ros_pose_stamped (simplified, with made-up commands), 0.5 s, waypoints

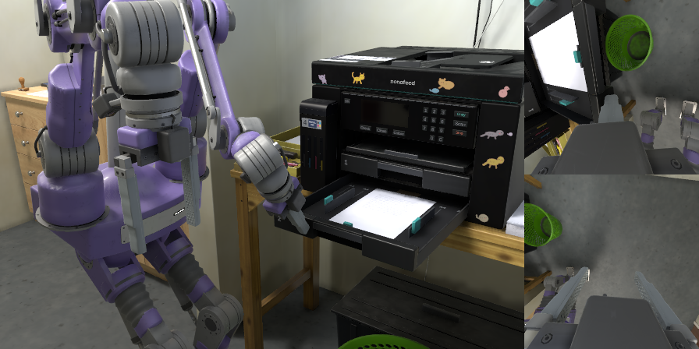R 505 -380 979, 0 0 -100, 0 -100 0, 80. L 414 60 776, 1 58 -82, -2 -82 -58, 0. Camera 952 -736 1251, -59 73 -34, 78 62 -4
right_pose: {position: {x: 0.5050, y: -0.3797, z: 0.9792}, orientation: {x: -1.000, y: 0.000, z: 0.000, w: 0.000}}
right_gripper: {position: 0.0800}
left_pose: {position: {x: 0.4144, y: 0.0604, z: 0.7757}, orientation: {x: -0.953, y: 0.013, z: -0.004, w: 0.303}}
left_gripper: {position: 0.0000}

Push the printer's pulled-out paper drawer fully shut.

right_pose: {position: {x: 0.5049, y: -0.3793, z: 0.9794}, orientation: {x: -1.000, y: 0.000, z: 0.000, w: 0.000}}
left_pose: {position: {x: 0.4202, y: 0.2615, z: 0.7750}, orientation: {x: -0.918, y: 0.014, z: -0.004, w: 0.396}}
left_gripper: {position: 0.0002}
